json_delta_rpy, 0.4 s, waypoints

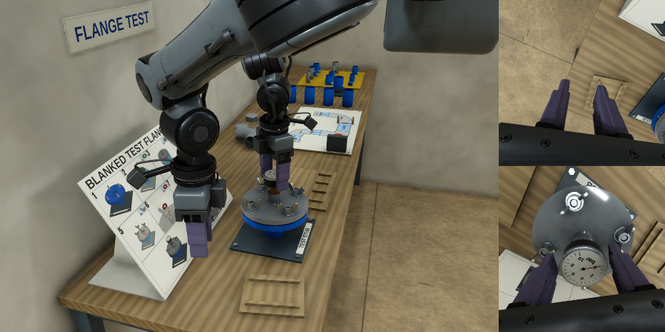R 301 69 166, 0 0 -100, -70 71 0, 66. L 336 399 214, 0 0 -100, 24 -97 0, 33. Base. Camera 74 893 636, 29 -84 -45, -95 -32 -3

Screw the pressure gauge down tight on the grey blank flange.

{"right": {"position": {"x": 0.2, "y": 1.0, "z": 6.8}, "rotation": {"roll": 0.1, "pitch": 0.0, "yaw": -0.2}}, "left": {"position": {"x": 0.0, "y": 0.1, "z": 0.0}}, "base": {"forward": 0.0, "left": -0.1, "turn_left": 0.0}}
